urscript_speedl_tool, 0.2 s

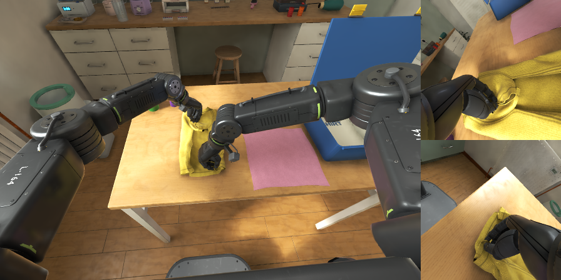R 15 515 295, 34 94 2, -94 34 -4, 0, tips 14 37 103, 18 49 105, 3 47 105, -11 42 102, -23 44 91. L -67 510 503, -9 99 -12, -76 -14 -63, 0, tips 14 -39 102, 18 -49 105, 3 -45 105, -11 -43 102, -23 -44 92. Base. Camera 540, 0 79 62, 100 0 0

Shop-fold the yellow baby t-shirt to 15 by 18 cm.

speedl(in_tool([0.001, 0.019, -0.016, 0.00, 0.00, 0.00]), a=5) # right
rq_move(253) # right
set_thumb([0.000, 0.000, 0.000]) # right
set_index([0.000, 0.000, 0.000]) # right
set_middle([0.000, 0.000, 0.000]) # right
set_ring([0.000, 0.000, 0.000]) # right
set_little([0.000, 0.000, 0.000]) # right
speedl(in_tool([-0.011, 0.018, -0.009, 0.00, 0.00, 0.00]), a=5) # left
rq_move(255) # left
set_thumb([0.000, 0.000, 0.000]) # left
set_index([0.000, 0.000, 0.000]) # left
set_middle([0.000, 0.000, 0.000]) # left
set_ring([0.000, 0.000, 0.000]) # left
set_little([0.000, 0.000, 0.000]) # left
set_base([0.000, 0.000, 0.00])
